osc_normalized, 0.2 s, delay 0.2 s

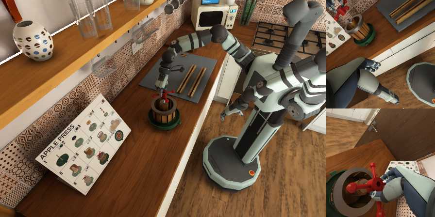R 627 -179 229, -1 -2 -100, 72 70 -2, 17, tips 12 18 105, 13 59 105, 5 38 52, -8 36 47. L 304 54 161, -40 5 -92, -80 47 37, 81, tips 13 10 103, 18 -89 104, 3 -89 105, -11 -90 102. Base. Camera 873 524 941, -22 -62 -75, -94 34 -1

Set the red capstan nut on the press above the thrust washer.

[0.003, 0.003, -0.005, 0.000, 0.000, 0.000, 0.94, 0.000, 0.000, 0.000, 0.000, 0.000, 0.000, 0.000, 0.000, 0.000, 0.000, 0.000, 0.000, -0.001, -0.002, 0.000, 0.000, 0.000, 0.000, -1.00, 0.000, 0.000, 0.000, 0.000, 0.000, 0.000, 0.000, 0.000, 0.000, 0.000, 0.000, 0.000, 0.000, 0.000, 0.000]
